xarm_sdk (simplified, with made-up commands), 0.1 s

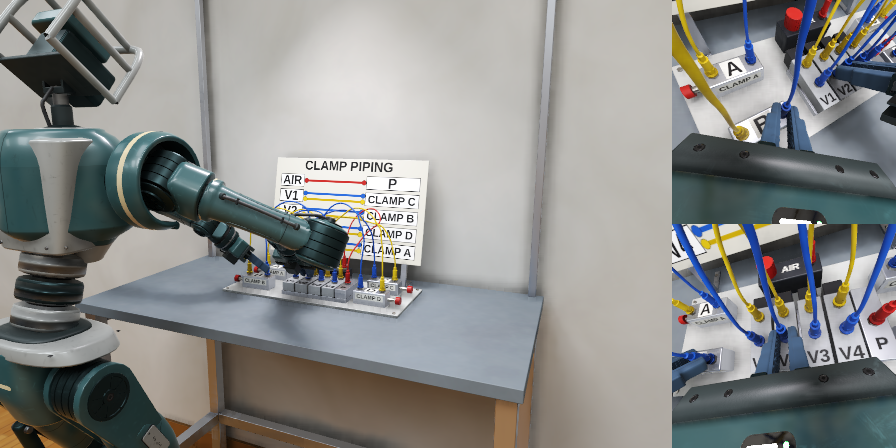R 526 -259 70, 75 9 -65, 7 -100 -6, 12. L 510 -129 73, 57 -47 -68, -64 -77 1, 10. Base. Camera -665 -913 462, 89 42 -19, 43 -90 -1
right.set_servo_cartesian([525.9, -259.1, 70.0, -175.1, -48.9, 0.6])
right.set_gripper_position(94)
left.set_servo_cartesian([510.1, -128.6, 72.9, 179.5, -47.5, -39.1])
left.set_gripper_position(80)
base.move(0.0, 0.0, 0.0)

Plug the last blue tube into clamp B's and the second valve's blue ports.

right.set_servo_cartesian([526.0, -259.1, 56.2, -175.0, -47.7, 0.5])
right.set_gripper_position(0)
left.set_servo_cartesian([511.0, -129.3, 59.1, 179.2, -46.5, -38.8])
left.set_gripper_position(2)
base.move(0.1, -0.1, 0.0)
